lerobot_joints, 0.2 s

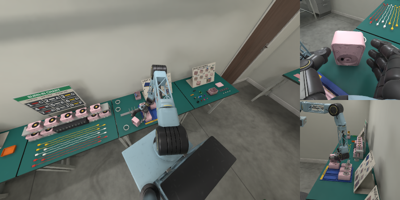R joints 31 84 6 90 39 68 -81, 516 -16 883, -27 89 -38, 96 29 0, 100, tips 0 -63 176, 30 60 178, 0 60 178, -30 61 178. Torso joints 792. Camera 1 161 1935, 50 -34 -80, -57 -82 0
{"j1.pos": 31.3, "j2.pos": 84.0, "j3.pos": 6.0, "j4.pos": 90.4, "j5.pos": 38.9, "j6.pos": 68.0, "j7.pos": -81.4, "grip.pos": 66, "thumb_x.pos": 0.0, "thumb_y.pos": -62.8, "thumb_z.pos": 175.9, "index_x.pos": 30.3, "index_y.pos": 60.3, "index_z.pos": 178.3, "middle_x.pos": 0.0, "middle_y.pos": 60.4, "middle_z.pos": 178.3, "ring_x.pos": -30.3, "ring_y.pos": 61.0, "ring_z.pos": 178.3, "t1.pos": 791.6}

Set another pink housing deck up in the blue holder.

{"j1.pos": 31.3, "j2.pos": 84.2, "j3.pos": 6.1, "j4.pos": 90.5, "j5.pos": 39.0, "j6.pos": 67.7, "j7.pos": -81.5, "grip.pos": 63, "thumb_x.pos": 0.0, "thumb_y.pos": -58.8, "thumb_z.pos": 175.9, "index_x.pos": 30.3, "index_y.pos": 57.3, "index_z.pos": 178.3, "middle_x.pos": 0.0, "middle_y.pos": 57.4, "middle_z.pos": 178.3, "ring_x.pos": -30.3, "ring_y.pos": 58.0, "ring_z.pos": 178.3, "t1.pos": 791.5}
